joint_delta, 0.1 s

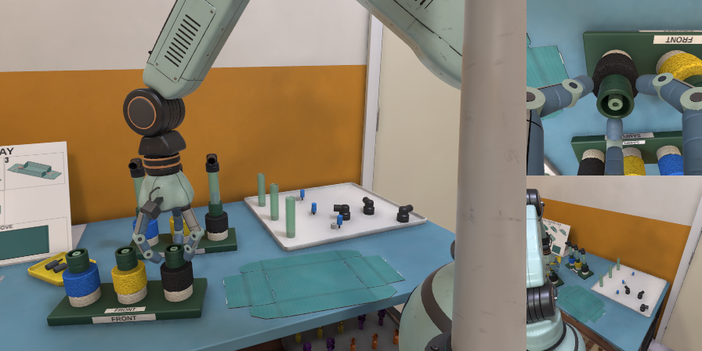R joints -38 36 102 -6 38 12, 388 311 114, -1 -1 -100, 86 50 -1, 48, tips 0 -31 146, 28 16 147, -28 17 146. Torso joints 307. Base. Camera -154 449 406, 82 -50 -28, -53 -85 -3

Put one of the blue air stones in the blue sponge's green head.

R500491501501508499499t500500500i500500499m500500500 B500500500
